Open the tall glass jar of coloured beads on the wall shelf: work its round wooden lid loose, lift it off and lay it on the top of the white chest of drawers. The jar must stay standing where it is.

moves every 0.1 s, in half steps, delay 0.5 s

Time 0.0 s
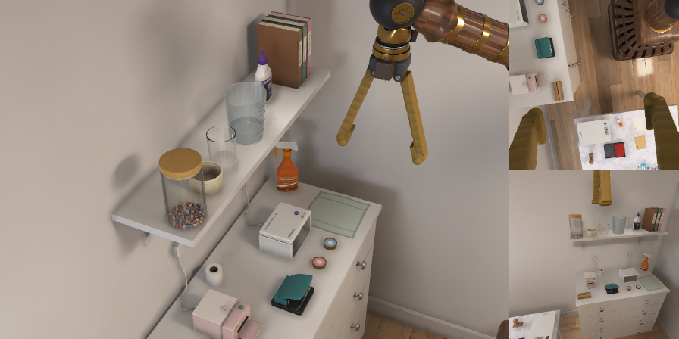C538 R558710529500600500589500454140

hold
R495500502500502500500
R488500504497504501500
R471502508497510503500
R454504512494516504500
R435506517491522505500
R420506521491528507500
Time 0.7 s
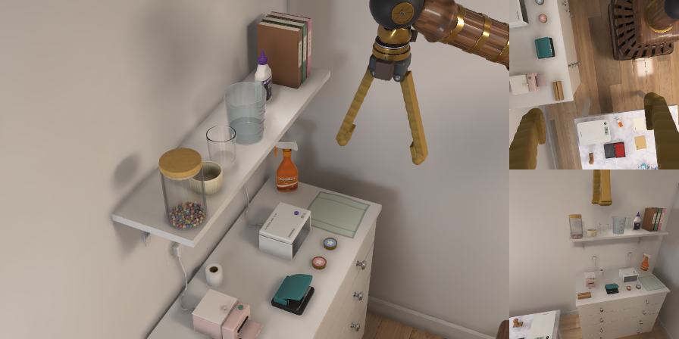C538 R558710529500600500589500454140

R410506524491532507500
R406506524490532509500
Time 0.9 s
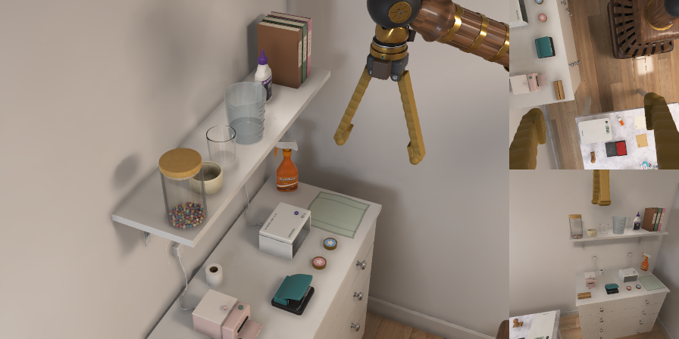C538 R556710530499600499588500452140

R405508526491532511500
R405508526493532512500
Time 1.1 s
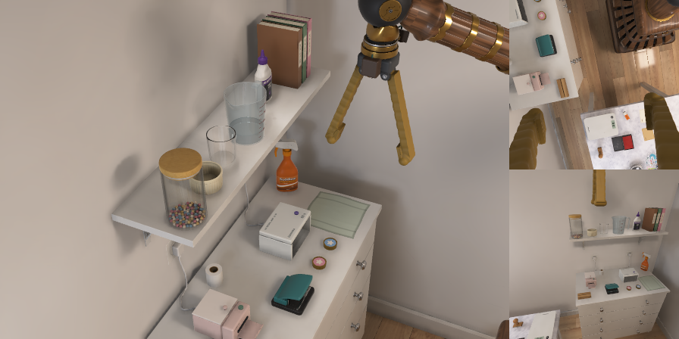C538 R550711531498600497584500446140

R408506525493532512500
R406506524492532514500
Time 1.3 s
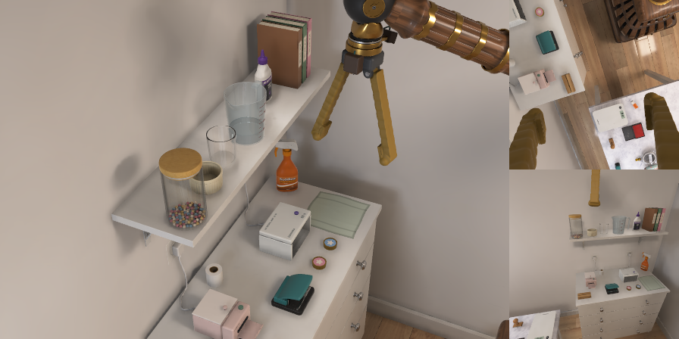C538 R541712533495600493578500437140

R405506526494532515500
R405506526494532515500
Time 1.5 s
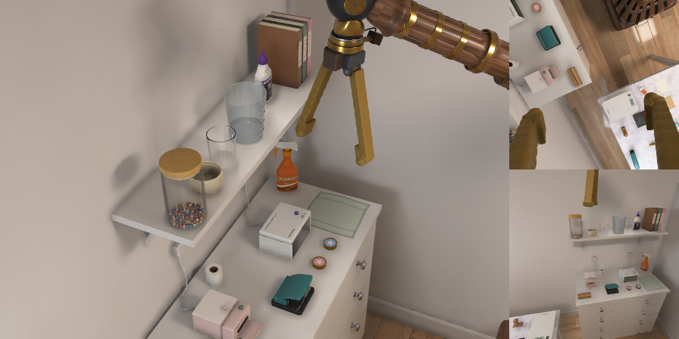C538 R529712537490599490567499426140

R407506527494534515500
R407506527496534516500
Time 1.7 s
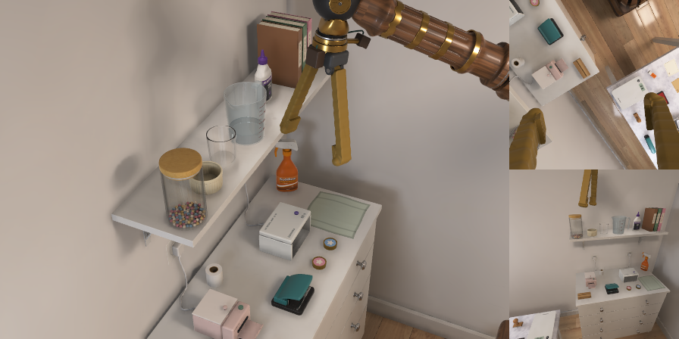C538 R521713539487598489560499420140

R405506526498532516500
R405506526498532516500
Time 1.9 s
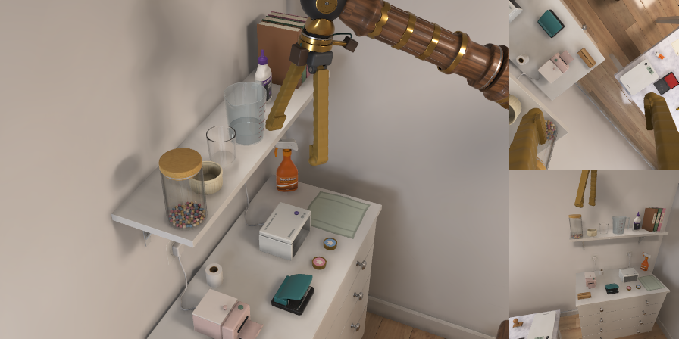C538 R511714542481597488551499414140

R407506527498532516500
R409506528500532517500
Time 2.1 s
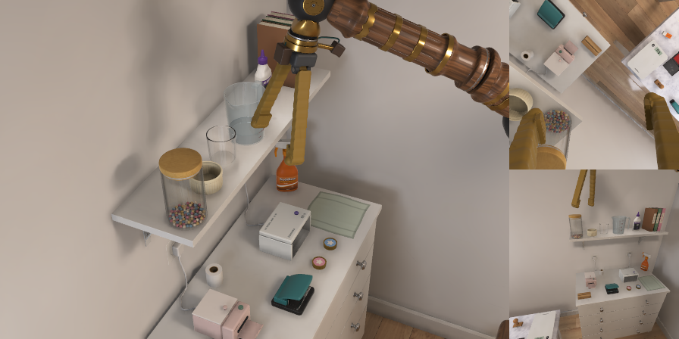C538 R498715545474596489537499407140

R417504523500530515500
R430504519501524513500
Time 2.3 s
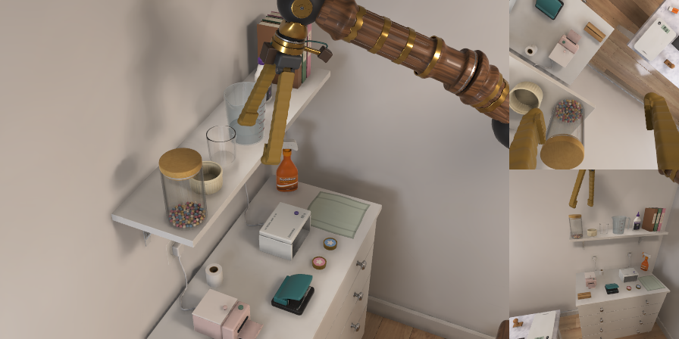C538 R491715547470595490528499404140

R448502516503518510500
R468500509501512507500
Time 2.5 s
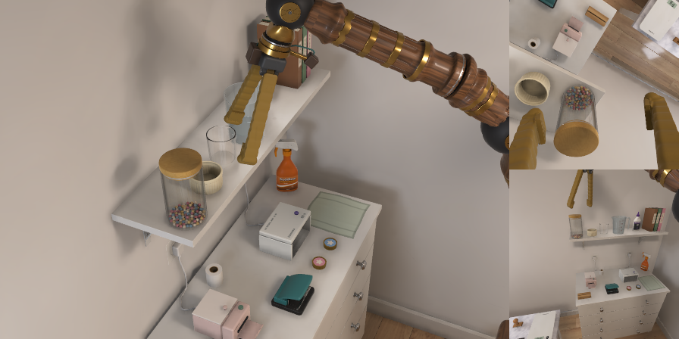C538 R481716550464593493516499401140

R483500504
R495500502501502503500
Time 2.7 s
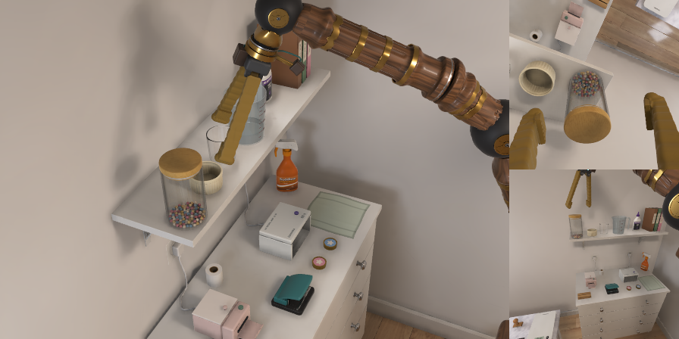C538 R471717553459591498505499400140

hold
R501498498
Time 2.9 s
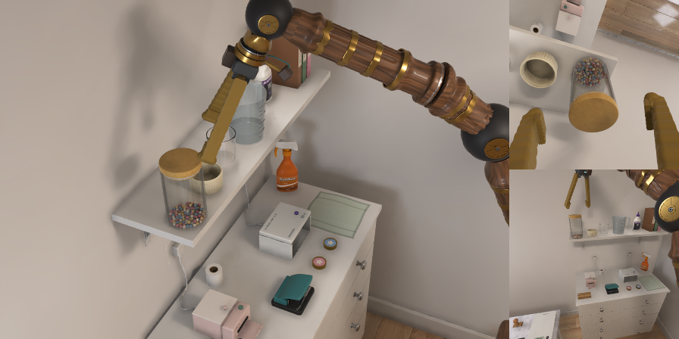C538 R464717555455590501497500400140

hold
hold
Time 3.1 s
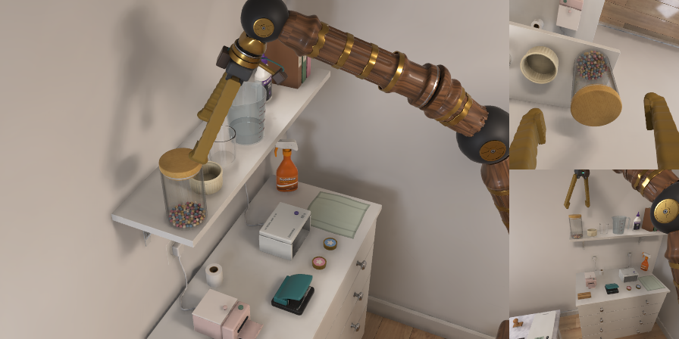C538 R461717556454589503493500400140

R496504500
R489510500500500500492
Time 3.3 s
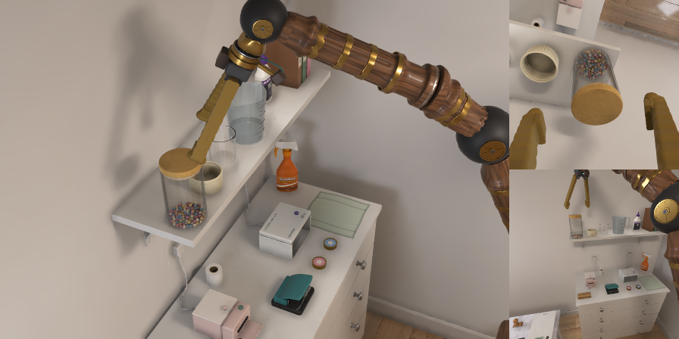C538 R461717556454589504492500400140

R480522501
R472532499500500500484
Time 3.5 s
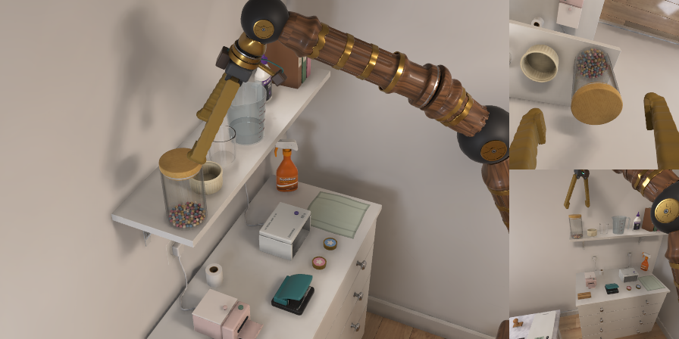C538 R461717556453588504492500400140

R466540499
R463540500499500502486
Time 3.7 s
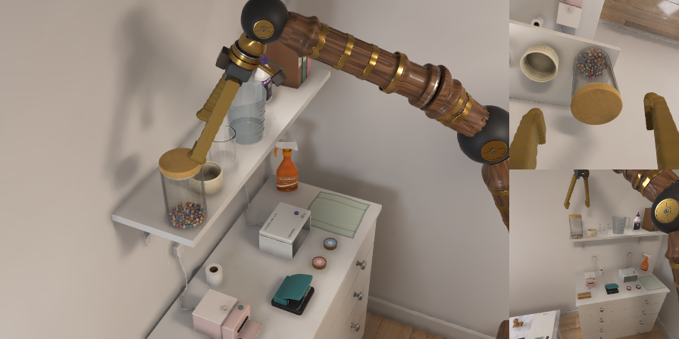C538 R461717556453588504492500400140

R465538501
R468534500
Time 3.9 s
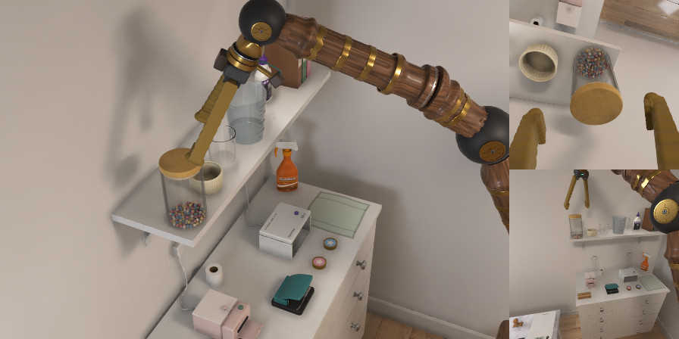C538 R459720556453588504492500400138

R477526499
R487516499
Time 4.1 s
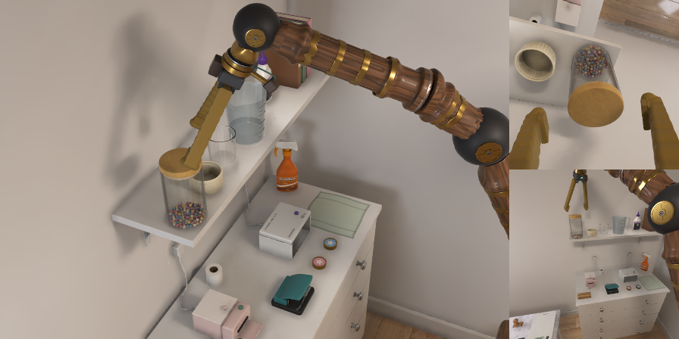C538 R456723556454589504492500400128

R496506500
R498502499500500500497
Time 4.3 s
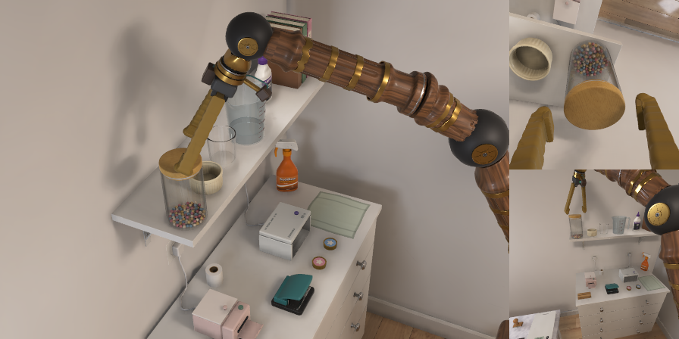C538 R452727556453588504492500400118

R500498500500500500497
hold
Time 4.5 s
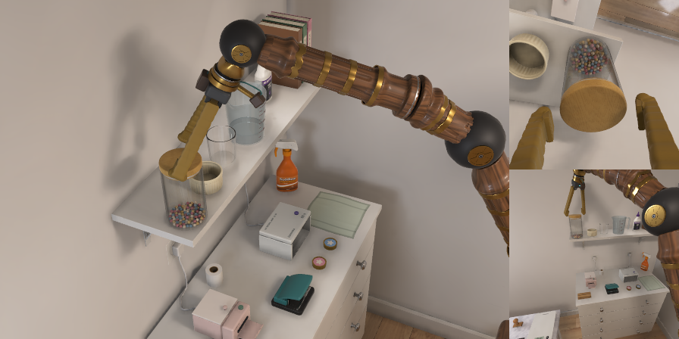C538 R449731556453588503492500400118

R500498500500500500467
hold
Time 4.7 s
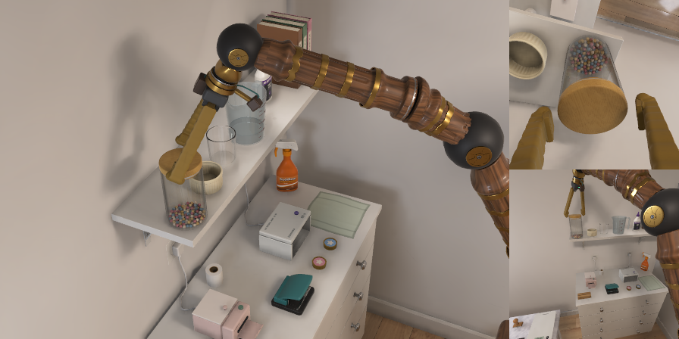C538 R448732556453588503492500400118

hold
hold
